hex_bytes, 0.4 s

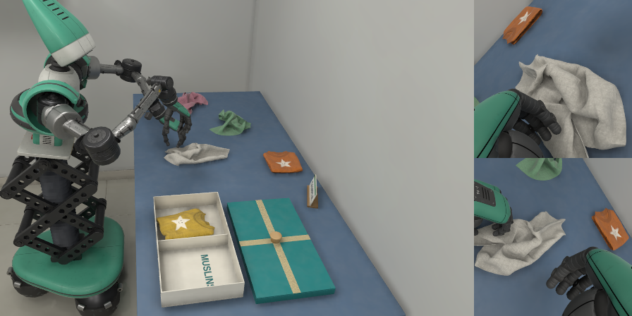R -196 785 1465, -18 97 -15, 74 23 64, 42, tips 15 18 124, 21 75 125, 4 75 125, -13 75 121, -28 78 109. L -222 944 1633, -2 100 0, -100 -1 7, 29, tips 15 -25 124, 21 -69 125, 4 -69 125, -12 -69 122, -28 -71 109. Base. Camera 990, 4 52 85, 100 -7 0

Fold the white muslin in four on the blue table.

8008008008008008009048008008008008008008008008008008008008008008008327E1928800800800B17800800800800800800800800800800800800800800800800800800
